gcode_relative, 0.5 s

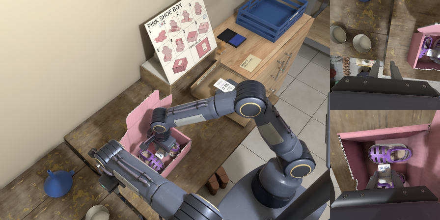R 478 56 59, -1 -1 -100, 100 6 -1, 36. L 447 292 170, 0 0 -100, 6 -100 0, 30. Base. Camera 81 467 1124, 40 -43 -81, -73 -68 0

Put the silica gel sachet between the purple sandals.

T1 G91 G1 X-0.9 Y-0.1 Z-24.9 A-0.3 B-0.5 C0.1 S47.9
T2 G91 G1 X0.0 Y-0.3 Z0.1
